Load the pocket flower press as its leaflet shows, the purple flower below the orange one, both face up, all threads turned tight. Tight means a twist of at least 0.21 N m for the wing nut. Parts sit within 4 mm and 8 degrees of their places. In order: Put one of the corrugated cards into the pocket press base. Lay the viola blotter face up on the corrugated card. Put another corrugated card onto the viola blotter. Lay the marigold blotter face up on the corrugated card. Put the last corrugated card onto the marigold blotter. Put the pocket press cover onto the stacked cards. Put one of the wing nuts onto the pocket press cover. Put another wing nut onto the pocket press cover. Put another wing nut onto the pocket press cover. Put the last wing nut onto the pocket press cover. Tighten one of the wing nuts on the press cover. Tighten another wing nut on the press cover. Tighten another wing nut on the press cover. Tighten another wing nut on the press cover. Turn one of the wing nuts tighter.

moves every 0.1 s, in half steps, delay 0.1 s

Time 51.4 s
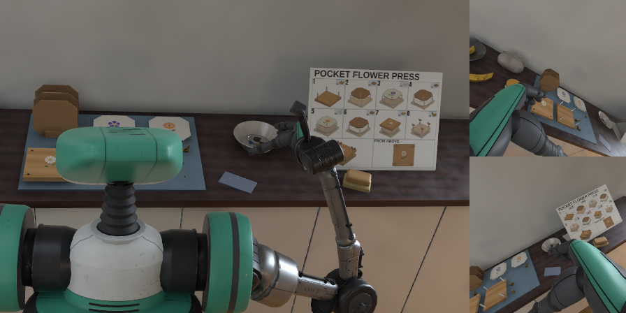C536 R545706548431556545554499584096t515488623i521606624m504606625r487607622l472604602e594757485 L389721538584536542548489413096t515512623i521394624m504394625r487393622l472396602e369780462

hold
B502497501
B508489502
B516479504
B523469506
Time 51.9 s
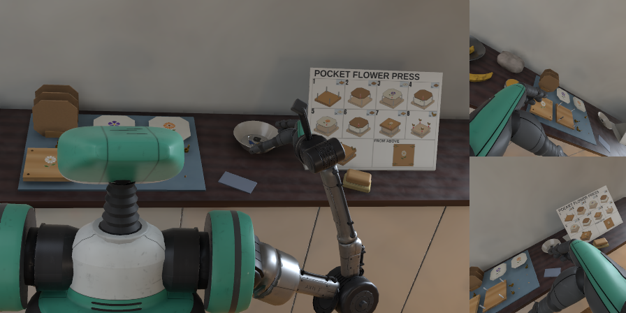C536 R547705550431556546554498584096t515488623i521606624m504606625r487607622l472604602e596757487 L391721540583536542548490413096t515512623i521394624m504394625r487393622l472396602e371780464

B529460507
B534454508
B537451509
B537450510
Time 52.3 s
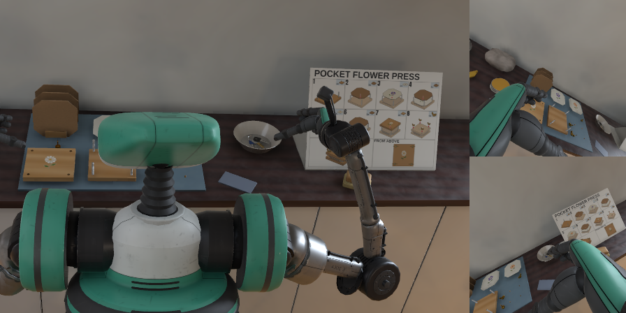C536 R564706569429556543552499586096t515488623i521606624m504606625r487607622l472604602e614757508 L408721555582536544551490414096t515512623i521394624m504394625r487393622l472396602e391780479

B536451509
B534455508
R499498498 B530461507
B523468506
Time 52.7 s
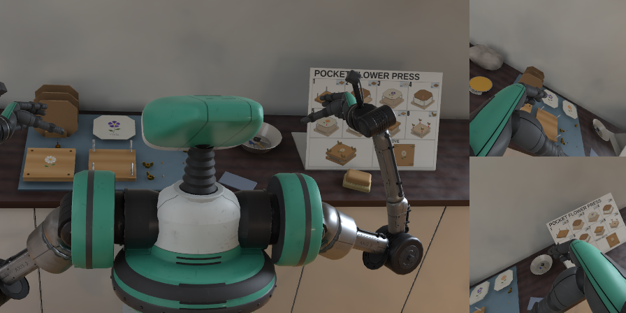C536 R579706588428556541550499587096t515488623i521606624m504606625r487607622l472604602e631757528 L424721570581536546553490416096t515512623i521394624m504394625r487393622l472396602e408780493

B516478504
B508489502
hold
hold
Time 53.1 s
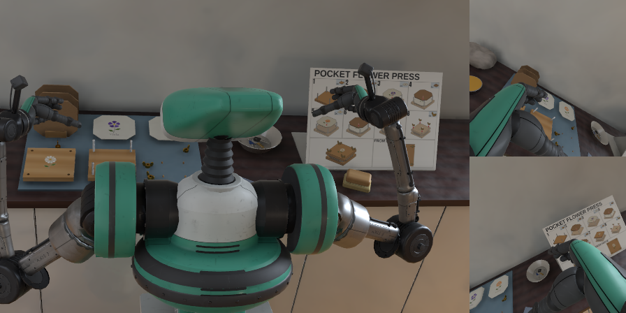C536 R584706594428556541549499587096t515488623i521606624m504606625r487607622l472604602e636757533 L429721575581536547553489416096t515512623i521394624m504394625r487393622l472396602e413780497

hold
hold
hold
hold
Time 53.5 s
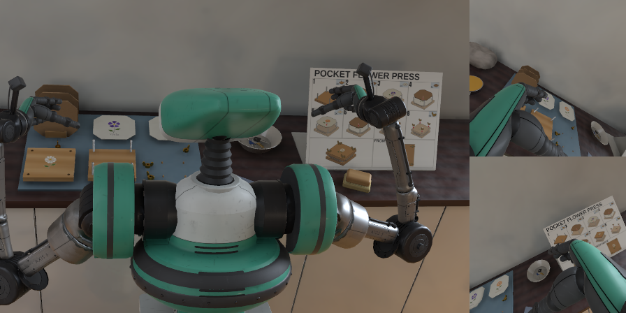C536 R584706593428556541549499587096t515488623i521606624m504606625r487607622l472604602e636757533 L428721574581536547553489416096t515512623i521394624m504394625r487393622l472396602e413780497

hold
Li500499500
Lt500505498i500494497m500497498r500499500
Lt499512494i500487493m500490494r500494497l500497498
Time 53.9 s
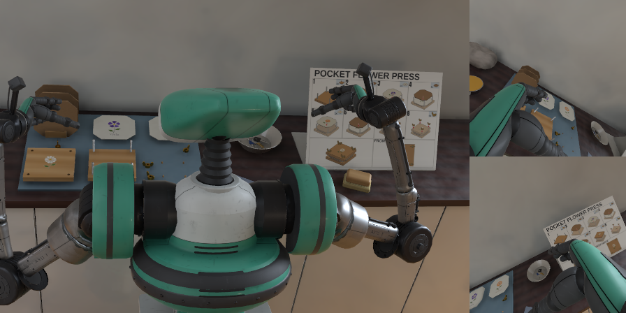C536 R583706593428556541549499587096t515488623i521606624m504606625r487607622l472604602e636757533 L428721574581536547553489416096t515513623i521394624m504393625r487393622l472396602e413780497

Lt499518489i500481488m500486491r500490494l500493495
Lt501519485i500481486m500481486r500481487l498485488
Lt500512490i500487488r500486489l498484486
Lt500506494m500491493
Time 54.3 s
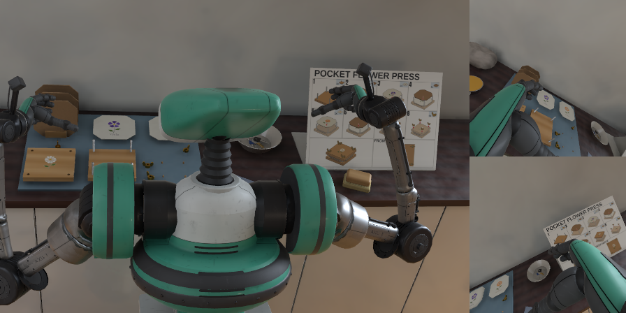C536 R583706593428556541549499587096t515488623i521606624m504606625r487607622l472604602e636757533 L428721574581536547553489416096t515533610i521375612m504375613r487377612l471385594e413780497

Lr500494494
Ll499496495
Ri500501500
Rt500495498i500506497m500503498r500501500
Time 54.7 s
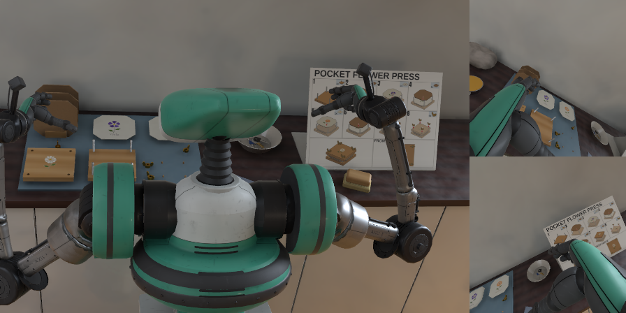C536 R583706593428556541549499587096t515488623i521606624m504606625r487607622l472604602e636757533 L428721574581536547553489416096t515537606i521370607m504370608r487370604l470376585e413780497

Rt499488494i500512493m500510494r500506497l500503498
Rt499482489i500521486m500518488r500510494l500507495
Rt500481486i500521484m500518487r500519487l498515488
Rt499489490m500510492r500514489l498516486
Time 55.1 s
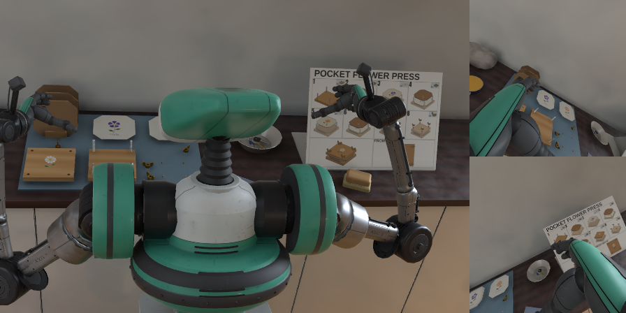C536 R583706593428556541549499587096t514469612i521624613m504623614r487619615l472612597e636757533 L428721574581536547553489416096t515537606i521370607m504370608r487369604l469375584e413780497

Rt501495494m500507494
Rt501498497r500506494
Rt501499499r500505496l499504495
hold
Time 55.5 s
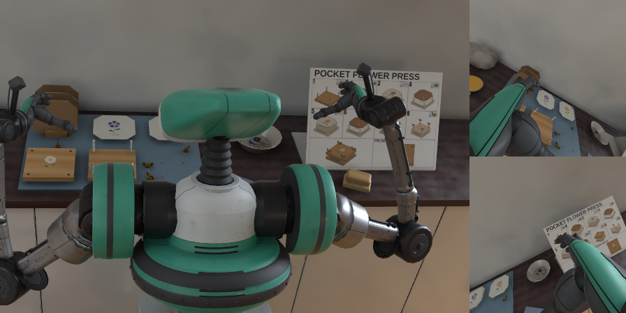C536 R583706593428556541549499587096t515464606i521630607m504630608r487629606l470622587e636757533 L428721574581536547553489416096t515537606i521370607m504370608r487369604l469375584e413780497

R498500501
R495500503501498498500
R490502506499494498500e497498512
R485502508499492498500e495498519
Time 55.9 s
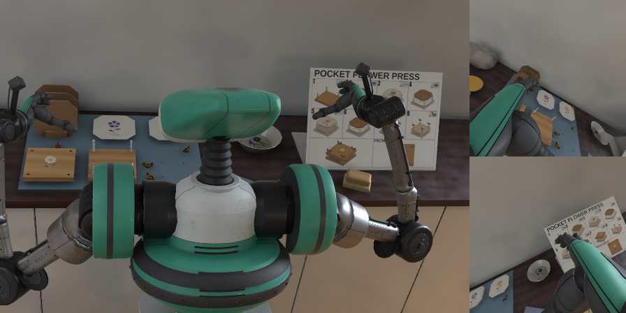C536 R582706594428557539547499588096t515464607i521630607m504630608r487631604l469625584e635757534 L428721574581536547553490416096t515537606i521370607m504370608r487369604l469375584e413780497

R478504513499490496500e494496521
R474504513498488493500e495494526
R469506514498486491500e492492529
R464508517498484491500e492492531
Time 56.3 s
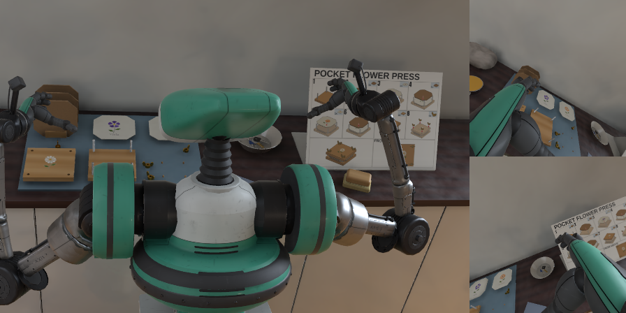C536 R578707596427560533540498591096t515464607i521630607m504630608r487631604l469625584e635756538 L428721574581536547553490416096t515537606i521370607m504370608r487369604l469375584e413780497

R458508518499482489500e491488533
R454508518497482487500e490484537
R452510518498480485500e488482538
R450512517498480483500e488480538
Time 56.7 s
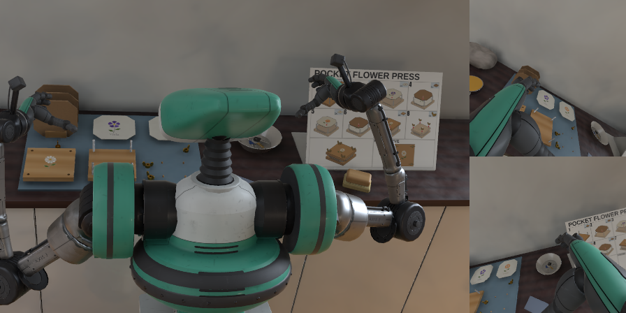C536 R567710600430569521525497597096t515464607i521630607m504630608r487631604l469625584e632752547 L428721574581536547553490416096t515537606i521370607m504370608r487369604l469375584e413779497

R448516517499480479500e488478538
R450516517500480477500e488472538
R450518517500480477500e488470536
R452522516501482475500e489468532
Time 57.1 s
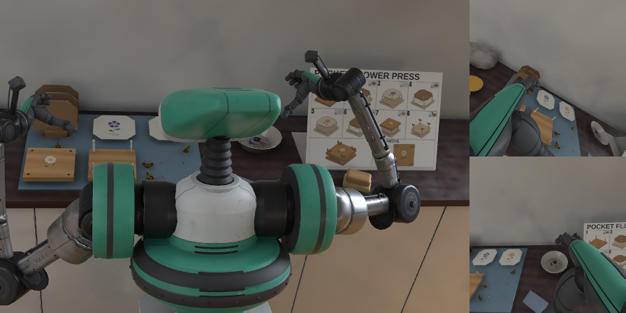C536 R556714604441580510510495599096t515464607i521630607m504630608r487631604l469625584e630746556 L428721574581536547553489416096t515537606i521370607m504370608r487369604l469375584e413780497

R455524515501484475500e490466528
R461524514499484473500e488464528
R467526514500486471500e492462523
R471528515501488473500e493460517
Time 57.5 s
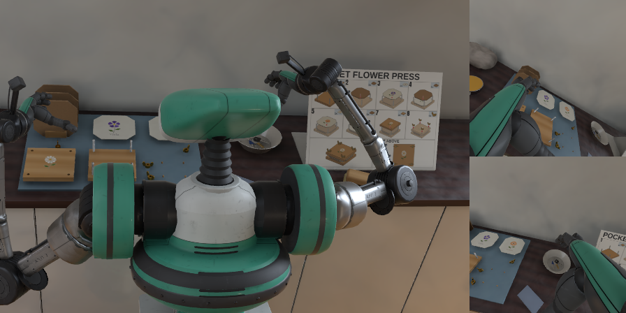C536 R549719607456590504498495600096t515464607i521630607m504630608r487631604l469625584e628740561 L428721574581536547553490416096t515537606i521370607m504370608r487369604l469375584e413780497

R479530515501490473500e494462513
R486528515499492473500e494464513
R492526514501494475500e495466509
R496526514501494475500e498470506
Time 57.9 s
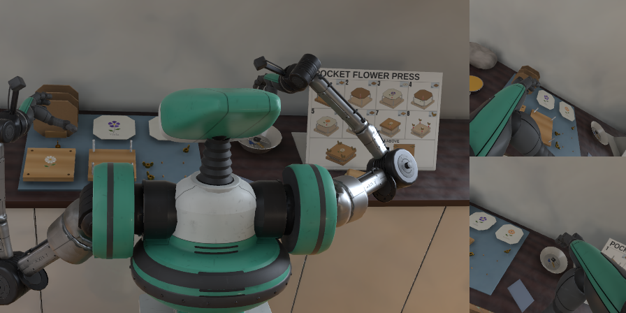C536 R545727610477597501489497599096t515464607i521630607m504630608r487631604l469625584e626730565 L428721574581536547553489416096t515537606i521370607m504370608r487369604l469375584e413780497

R500522515500496477500e496468505
R505518514501498480500e497472503
R507518512500498484500e500478500
R508516510500498485500e501478498
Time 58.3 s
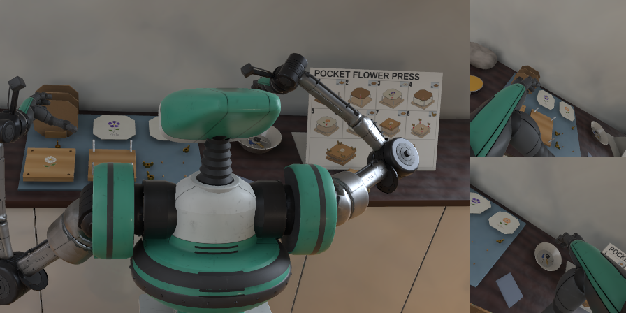C536 R546731613491600500487498599096t515464607i521630607m504630608r487631604l469625584e625725565 L428721574581536547553489416096t515537606i521370607m504370608r487369604l469375584e413780497

R506510508499500487500e500482500
R505508505500500492500e500490500
R503506503502500494500e502496499
R503502503e501494498
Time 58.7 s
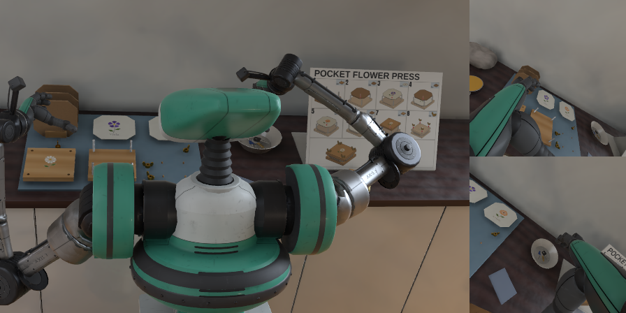C536 R548734615499600500486500599096t515464607i521630607m504630608r487631604l469625584e625722565 L428721574581536547553489416096t515537606i521370607m504370608r487369604l469375584e413780497

R502498501500500500500e500500500
hold
hold
hold
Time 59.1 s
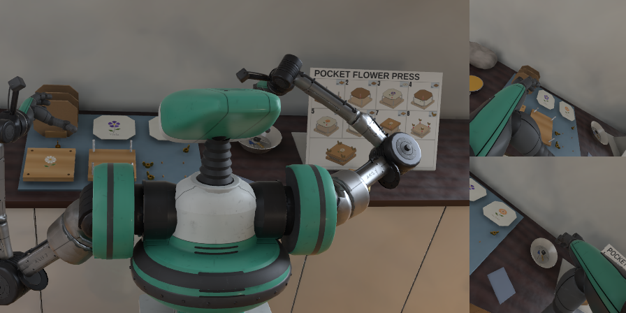C536 R548734615500600500486500599096t515464607i521630607m504630608r487631604l469625584e625722565 L428721574581536547553489416096t515537606i521370607m504370608r487369604l469375584e413780497

hold
R485510510t500502502i500497502m500498502r500498502l501498503 L497508510500494500500t500498502i500503503m500502502r500502502l501502503
R468522525t500505505i500495505m500495505r500495504l502495505 L493520525502484501500t500495505i500506505m500505505r500505505l502505505
R449536542r500495504l502496505 L486532542501474502500i500506505m500505504l502504505
R438544553t500504503i500495504m500495504r500495504l501497503 L483538553501468502500t500496503i500506504m500506504r500505504l501503503
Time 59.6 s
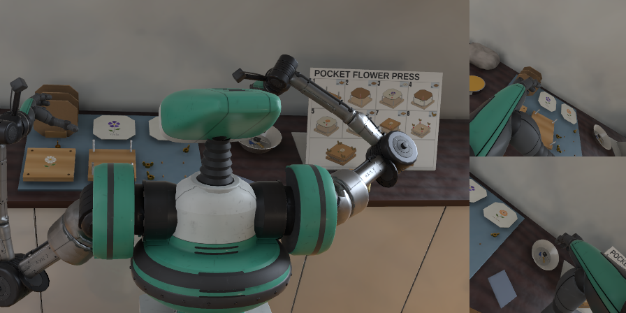C536 R545736617500600500486500599096t515466609i521627609m504628610r487629606l470622587e623722568 L427723577578536551558490419096t515534609i521373610m504372611r487371606l470378587e414781496

R430550560t500503502i500496503m500496503r500496504l501498502e442510544 L481536561501464502500t500497502i500504503m500505503r500505504l501502503
R425552560t500502502i500497502 L480532565503462503500t500497502m500503503
R425552560t500501501m500499500 L481526569503462503500t500497502
R425554560t500502501i500497502m500498501 L480526571503462503500t500500499i500501501m500501500l500501501
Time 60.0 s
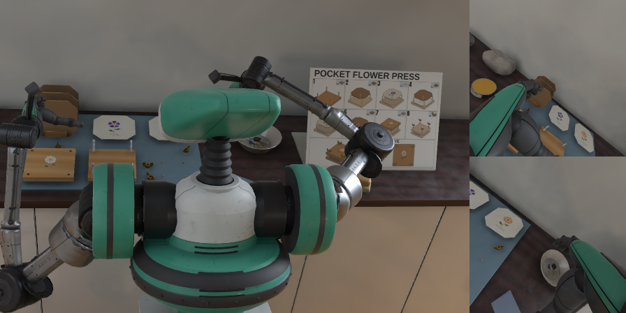C536 R530746630500600499486501599096t515471613i521622614m504623615r487623611l471619590e610725578 L422731590562537569576492436096t515530613i521379614m504378615r487378612l471381591e417783494

R425554562t499500500i500499500m500500501 L480522573503460503500t500496502i500504502m500502501
R425552562t500501500i500499500m500500501 L480522573503460503500t500499500i500501500m500501500
R425552562t500504502i500498501m500498500 L480524573503460503500t500498502i500502501m500501501
R425554560t500499500i500501500m500500499e416510519 L480526573503462505500t500495503i500503501m500502500
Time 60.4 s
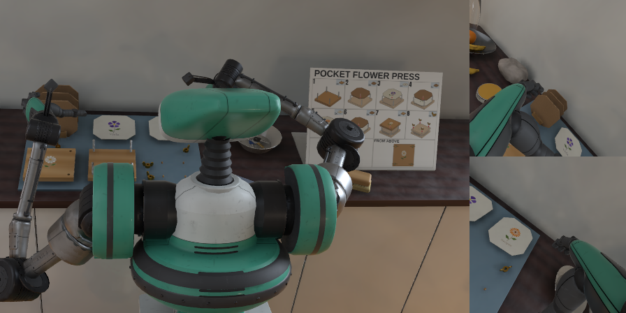C536 R512759645500600499486501599096t515473614i521620614m504622616r487623612l471619590e589730586 L416737609537537586593495463096t515527614i521381616m504380616r487378612l471382591e415782502

R425554560t500498499 L480534573503462505500t500490505i500506503m500503501
R425550562m500501500 L480546571503460503500t500492504i500504502
R427552561 L483564570503462503500t500506497i500494498m500497500
R430548558 L486576567503464503500m500496499e542518545
